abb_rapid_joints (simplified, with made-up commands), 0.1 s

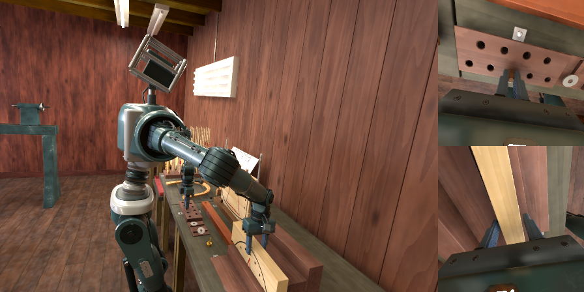R joints 82 73 -113 104 -101 61 -54, 382 -386 127, 0 0 -100, -100 2 0, 50. L joints 69 43 -125 123 -135 61 -82, 250 169 48, 0 -1 -100, 1 -100 1, 11. Torso joints 473. Base. Camera -55 -1059 653, 35 92 -19, 94 -34 8
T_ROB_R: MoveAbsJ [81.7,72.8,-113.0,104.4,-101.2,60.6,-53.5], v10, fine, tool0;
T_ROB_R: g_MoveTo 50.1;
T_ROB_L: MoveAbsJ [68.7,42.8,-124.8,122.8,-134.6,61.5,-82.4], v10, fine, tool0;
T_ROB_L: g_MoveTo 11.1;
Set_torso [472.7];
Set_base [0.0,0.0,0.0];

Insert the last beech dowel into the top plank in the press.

T_ROB_R: MoveAbsJ [81.7,72.8,-113.0,104.4,-101.2,60.6,-53.6], v10, fine, tool0;
T_ROB_R: g_MoveTo 10.1;
T_ROB_L: MoveAbsJ [68.6,42.8,-124.8,122.7,-134.7,61.3,-82.5], v10, fine, tool0;
T_ROB_L: g_MoveTo 0.0;
